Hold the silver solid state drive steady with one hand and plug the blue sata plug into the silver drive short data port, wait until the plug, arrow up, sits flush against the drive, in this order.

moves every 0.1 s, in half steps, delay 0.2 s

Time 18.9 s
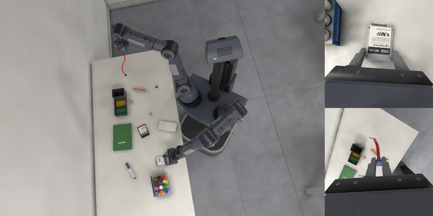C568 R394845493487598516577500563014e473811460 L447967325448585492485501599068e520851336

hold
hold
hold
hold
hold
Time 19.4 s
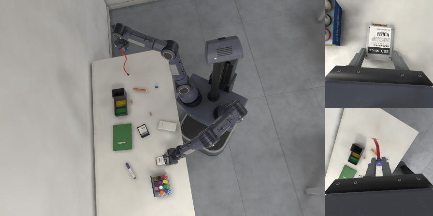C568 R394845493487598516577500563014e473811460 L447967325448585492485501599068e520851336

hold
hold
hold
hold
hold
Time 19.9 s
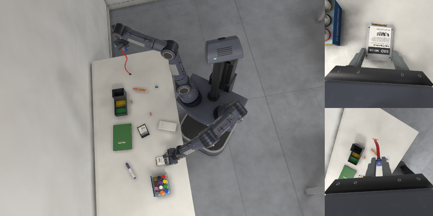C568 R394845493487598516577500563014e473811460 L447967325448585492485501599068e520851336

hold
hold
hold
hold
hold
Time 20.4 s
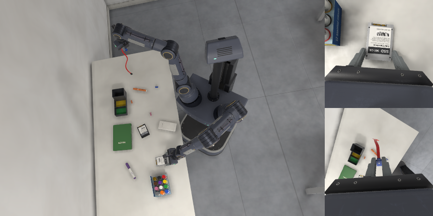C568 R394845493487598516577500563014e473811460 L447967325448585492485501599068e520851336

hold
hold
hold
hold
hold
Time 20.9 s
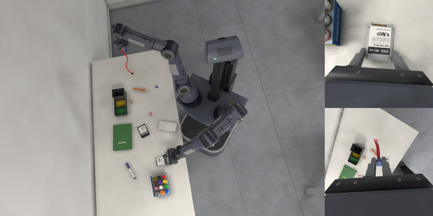C568 R394845493487598516577500563014e473811460 L447967325448585492485501599068e520851336

hold
hold
hold
hold
hold
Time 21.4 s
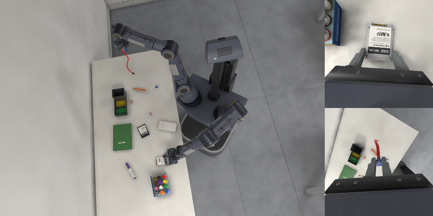C568 R394845493487598516577500563014e473811460 L447967325448585492485501599068e520851336

hold
hold
hold
hold
hold
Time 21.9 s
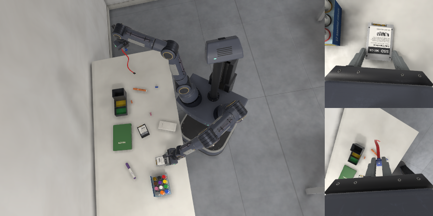C568 R394845493487598516577500563014e473811460 L447967325448585492485501599068e520851336

hold
hold
hold
hold
hold
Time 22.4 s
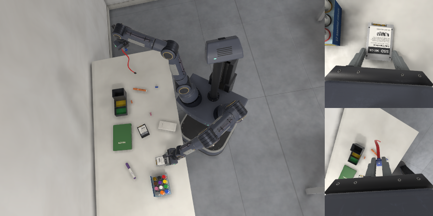C568 R394845493487598516577500563014e473811460 L447967325448585492485501599068e520851336

hold
hold
R508496462500488500500
R513496420500474500500
R516494392500466500500
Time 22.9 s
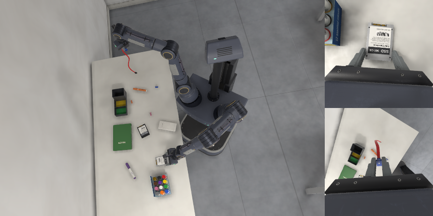C568 R394845492487598516577500564014e474810461 L447967325448585492485501599068e520851336

R517496381498462501500
R516498371497462500500e523500510
R519498364499462498500e508502507
R520498363499464498500
R518498367497466500500
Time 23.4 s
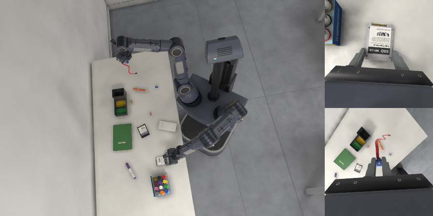C568 R398844460482598511552500586014e482810464 L447966325448585492485501599068e520851336

R516502377497472500500
R515512382499478498500
R513528386499482498500
R512544385497484497500
R512560385498484494500
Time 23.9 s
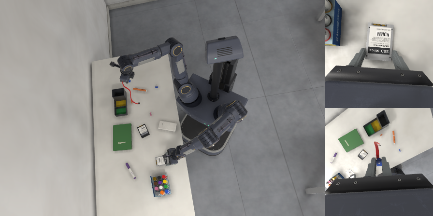C568 R402846426481598506527499596014e474811464 L447967325448585492485501599068e520851336

R512570387498486494500
R513578392498488494500
R513588395497488493500
R514594396497488493500
R513596399497488493500
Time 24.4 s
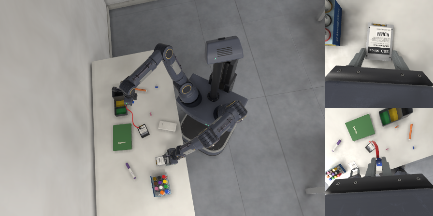C568 R405864396485599503514499599014e458814456 L447967325448585492485501599068e520851336

R516594405498488491500
R516592412499490493500
R516588418498490494500
R517590419498490491500e440544433
R518594421498490491500e442550428
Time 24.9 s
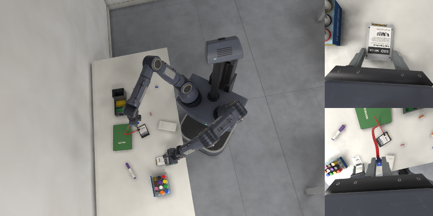C568 R408890369492600501503499600014e441821439 L447967324448585492485501599068e520851336

R518600421498490491500e448554423
R521604421500490490500e455562418
R522606426500490490500e462568418
R522608428499490493500e469572420
R520606432499490493500e473578422
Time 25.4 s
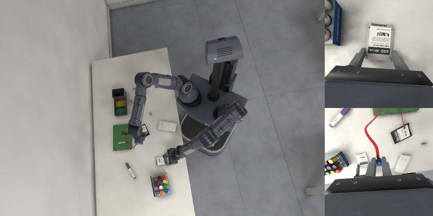C568 R413917347502600500494500600014e428837418 L447967324448585492485501599068e520851336

R518602439499492493500
R517600445499494493500
R515590455499496496500
R514586460500496497500
R510576468500496500500
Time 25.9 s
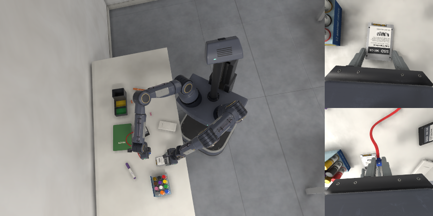C568 R419946330510600501486500599014e424857399 L447967324448585492485501599068e520851336

R508570475
R506560482e498552478
R506546488e499542483
R502524496
R503506500
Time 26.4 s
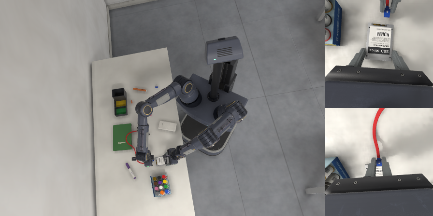C568 R421965323510599502484500599014e424871390 L447967324448585492485501599068e520851336

hold
hold
R506500501499498498500
R511500501
R511500504
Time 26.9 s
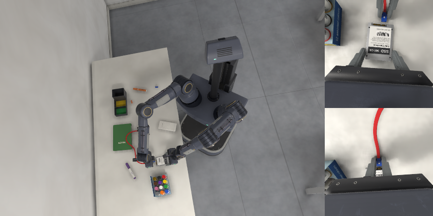C568 R421967322510599501483500599014e424871390 L447967324448585492485500599068e520851336

R508498504 L501498502
R507498502 L498498501
R508498501
R513498503 L497498500
R515498503 L496498501
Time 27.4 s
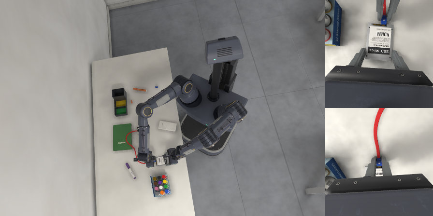C568 R423968323510599501483500599014e424871390 L447967324448585492485500599068e520851336

R518498503 L494498499
R520498502 L492498499
R520498502
L489498499
hold
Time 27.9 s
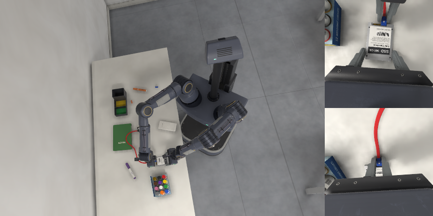C568 R424967323509600501484501599014e425869390 L447967324449585492485500599068e521851335

L492498499
R511498501 L494498499
R508500501 L497498500
R504500502 L501498502
R501500502 L504498502
